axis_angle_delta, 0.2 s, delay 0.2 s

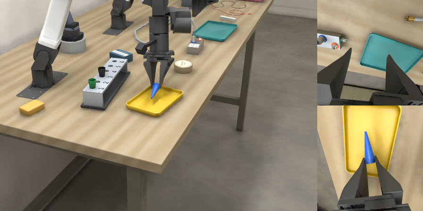R 420 -269 45, 11 -22 -97, -99 -9 -9, 20. L 398 293 108, 3 -1 -100, -2 100 -1, 75. Camera 770 -1334 582, -27 84 -48, 95 31 2

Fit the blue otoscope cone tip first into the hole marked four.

right position: -3.1 0.0 5.4; rotation: 0.36 -0.60 -0.71 28.3; gripper: 1.8
left position: 0.0 0.0 0.0
